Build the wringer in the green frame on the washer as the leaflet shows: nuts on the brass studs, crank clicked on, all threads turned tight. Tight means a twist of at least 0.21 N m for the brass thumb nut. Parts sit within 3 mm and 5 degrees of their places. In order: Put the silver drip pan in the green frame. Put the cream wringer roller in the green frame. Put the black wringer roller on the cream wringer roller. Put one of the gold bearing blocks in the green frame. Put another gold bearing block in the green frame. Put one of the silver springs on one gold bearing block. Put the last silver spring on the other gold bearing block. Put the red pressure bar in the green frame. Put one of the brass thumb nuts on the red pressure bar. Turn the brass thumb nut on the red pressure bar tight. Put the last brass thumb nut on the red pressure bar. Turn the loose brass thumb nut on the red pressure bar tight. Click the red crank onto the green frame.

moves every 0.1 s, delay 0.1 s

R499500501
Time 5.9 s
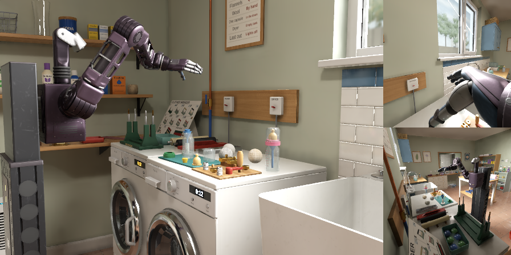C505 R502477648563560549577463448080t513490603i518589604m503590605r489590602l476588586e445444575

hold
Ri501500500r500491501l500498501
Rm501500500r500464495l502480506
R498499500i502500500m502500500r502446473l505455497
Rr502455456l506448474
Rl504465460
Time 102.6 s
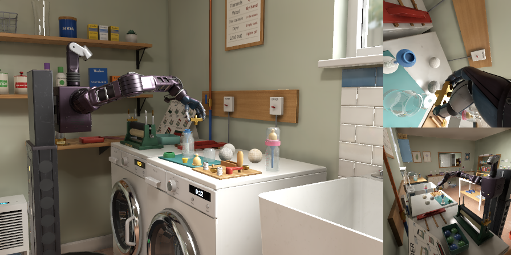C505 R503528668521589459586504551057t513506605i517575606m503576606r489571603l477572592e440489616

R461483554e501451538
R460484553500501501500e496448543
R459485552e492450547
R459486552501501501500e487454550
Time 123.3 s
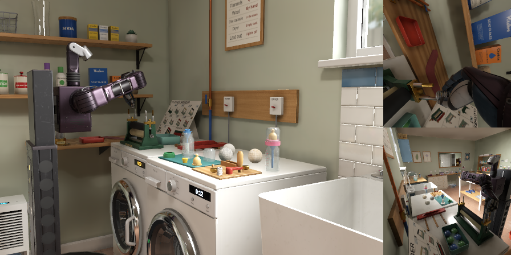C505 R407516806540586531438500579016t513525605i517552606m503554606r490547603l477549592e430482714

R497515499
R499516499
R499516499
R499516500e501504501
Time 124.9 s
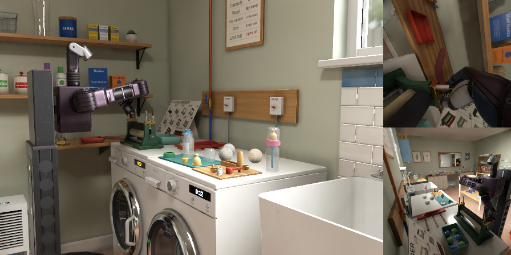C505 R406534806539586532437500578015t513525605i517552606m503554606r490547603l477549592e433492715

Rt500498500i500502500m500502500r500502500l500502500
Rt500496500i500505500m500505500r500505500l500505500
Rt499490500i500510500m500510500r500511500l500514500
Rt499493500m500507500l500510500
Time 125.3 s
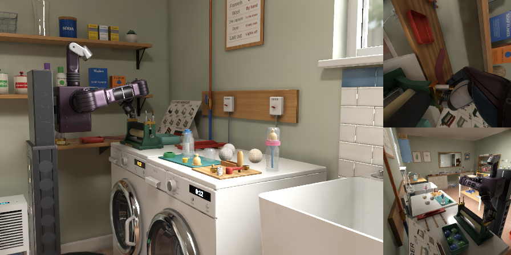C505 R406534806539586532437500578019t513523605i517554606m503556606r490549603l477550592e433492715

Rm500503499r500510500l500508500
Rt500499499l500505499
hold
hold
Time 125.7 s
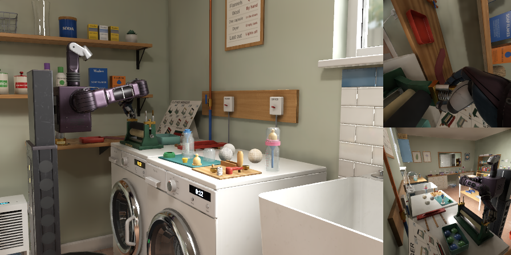C505 R406534806539586532437500578033t513516605i517562606m503562605r490561603l477562592e433492715

Ri501499500
Rt500501500
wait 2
R495491497t500496500i500504500m500504500r500504499l500504500
R491481493
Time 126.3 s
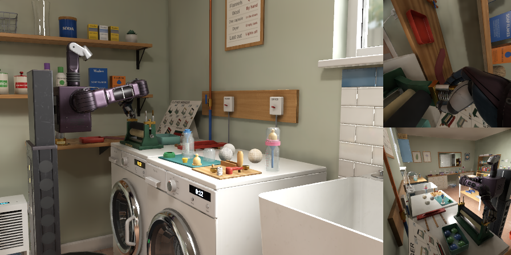C505 R406534806539586531437500578032t513517604i518561606m503562605r490562603l477564591e433492715

R487472489500501500500
R486467486
R487458481500501500500
R489449475501502501500e499461480
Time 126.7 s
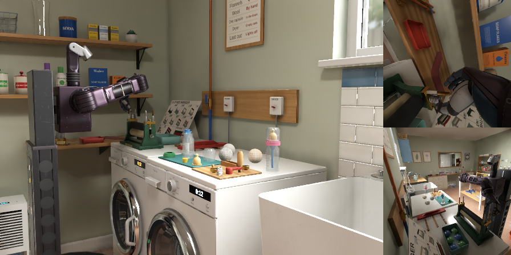C505 R401522801540586531438500578039t513513604i518565606m503566605r490566602l477568591e433486713

R496446468501503501500e501455470
R505447463502503501500e506462464
R515451459502503502500e513475459
R524457457502504502500e517484455
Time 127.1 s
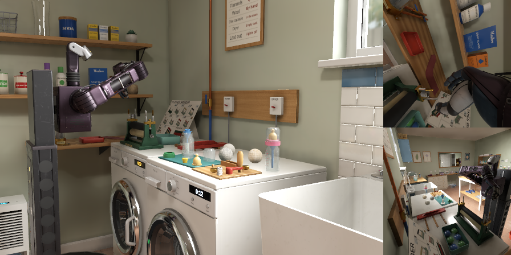C505 R401501788540586532441497581040t513513604i518565606m503566605r490566602l477568591e434470702

R531463455502504502500e519490452
R535468454502504502500e519496450
R538473454502504501500e518502449
R541478454502505501500e517507449
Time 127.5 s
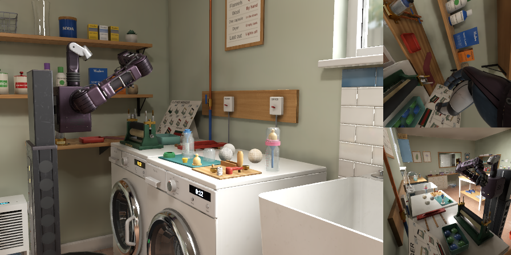C505 R414486770539586533446493584040t513513604i518565606m503566605r490566602l477568591e441466683

R543484454502505501500e516511448
R544490453502505501500e513515449
R545496453501505501500e511519450
R546502454501506501500e508521452
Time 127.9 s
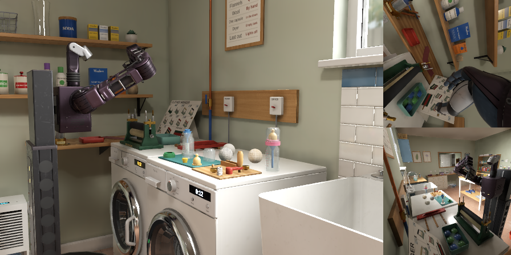C505 R431480751540585534451489587040t513513604i518565606m503566605r490566602l477568591e447470662

R546510456500506500500e505523454
R543518458499506500500e502525457
R539527462497506499500e500526461
R536536466496506499500e498526464
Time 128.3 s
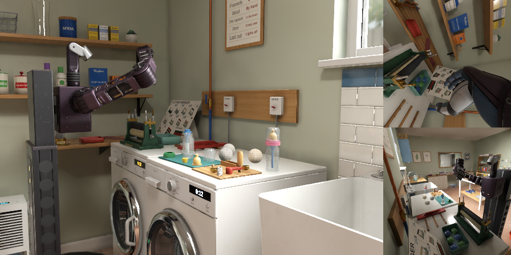C505 R450485732542585531458488590040t513513604i518565606m503566605r490566602l477568591e449479643

R532547473495506499500
R526554481494505499500
R518559489494504498500
R512560495495504498500
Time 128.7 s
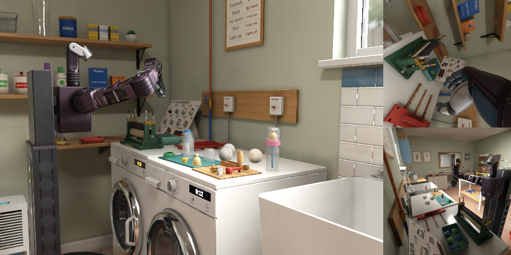C505 R462505722546586522465495594040t513513604i518565606m503566605r490566602l477568591e449490631

R507554500496503499500
R504546502497502500500
R501533503
R499524503500501499500
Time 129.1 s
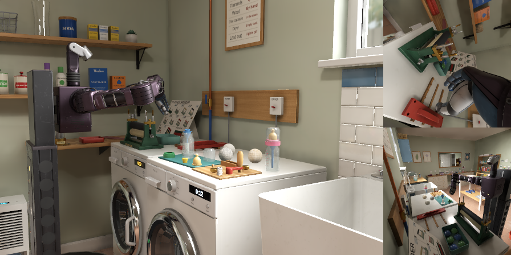C505 R466526721547587516469500595040t513513604i518565606m503566605r490566602l477568591e449499628

R499515503500501499500
R499510502
R499505502
hold
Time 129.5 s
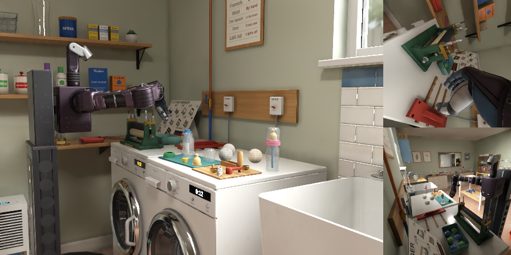C505 R466532722548586515469500595040t513513604i518565606m503566605r490566602l477568591e450502629

hold
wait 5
B500497497
B501487488
R499499500 B503474475
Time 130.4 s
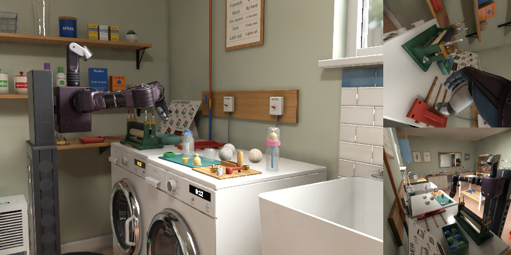C505 R466532722548586515470500595040t513513604i518565606m503566605r490566602l477568591e450503628

B504462462
B504453454
B504448450
B504448450
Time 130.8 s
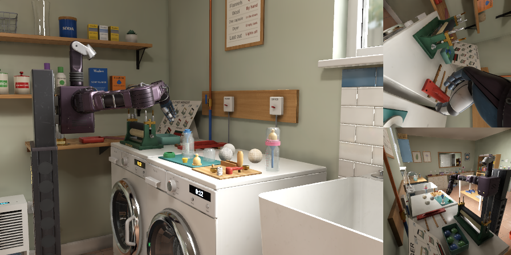C505 R477532698549586510479500598040t513513604i518565606m503566605r490566602l477568591e452503606

B504453453
B504462462
B503474474
B501487487
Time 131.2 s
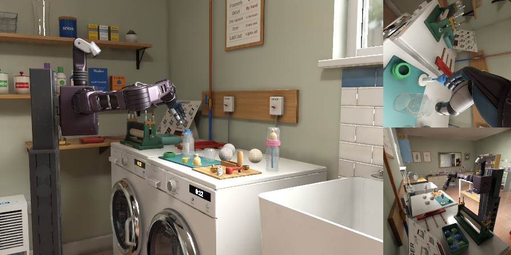C505 R489532662550586504493499600040t513513604i518565606m503566605r490566602l477568591e451503576

hold
hold
R499500501
hold
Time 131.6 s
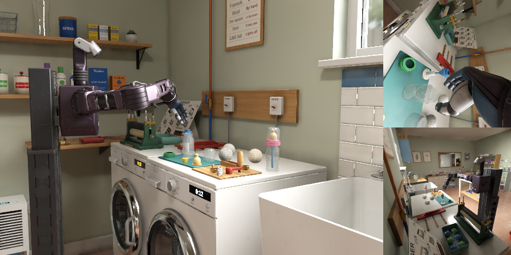C505 R490532658550586503495500600040t513513604i518565606m503566605r490566602l477568591e451503571

hold
hold
hold
R503503492500501500500
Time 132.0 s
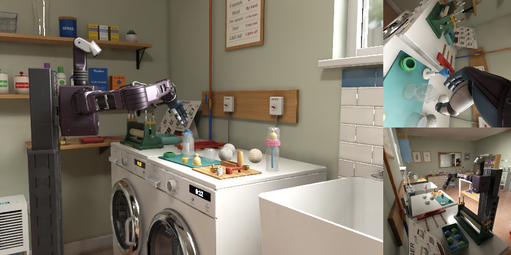C505 R490532657550586503495500600040t513513604i518565606m503566605r490566602l477568591e450503571

R508506480500502500500
R513510466500503501500
R516512458500503502500
R520515451500504502500
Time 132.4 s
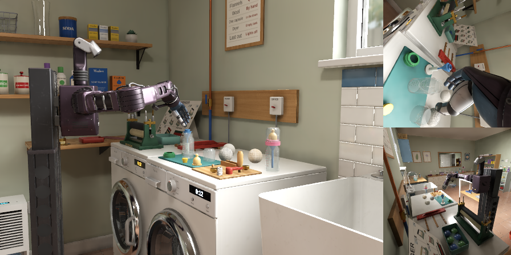C505 R493534649550587502497500600040t513513604i518565606m503566605r490566602l477568591e447504566

R522516448500505502500
R522517447500505502500
R521517446500505501500
R521516446499506500500
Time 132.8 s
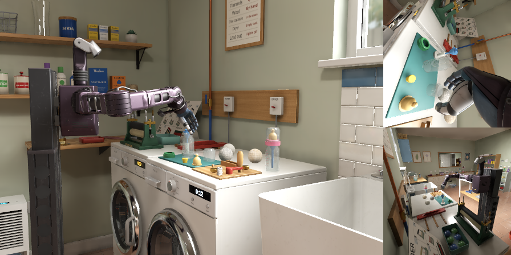C505 R502541628547588499503499600040t513513604i518565606m503566605r490566602l477568591e437508558

R521517446499507500500
R521517446499507499500
R520517447499507499500
R518516449499507498500
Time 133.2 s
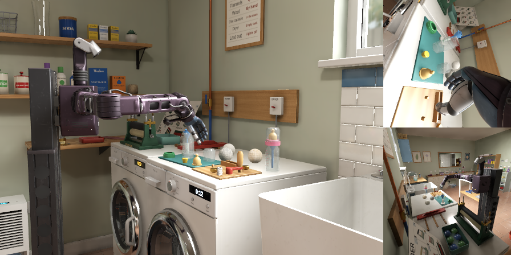C505 R510548606547588495512499599040t513513604i518565606m503566605r490566602l477568591e431510554

R516515452499507498500
R513512460499506498500
R511510468499505499500e501500500
R508507478499504499500e502499501
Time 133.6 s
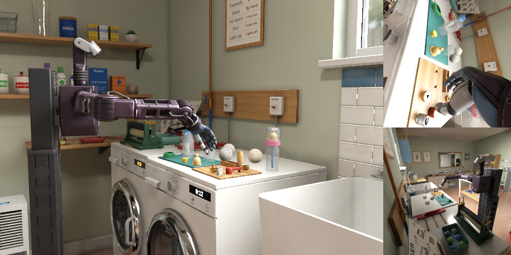C505 R517554586548587490521500598040t513513604i518565606m503566605r490566602l477568591e430511553

R505504485499503499500
R501502493
R500500498
hold
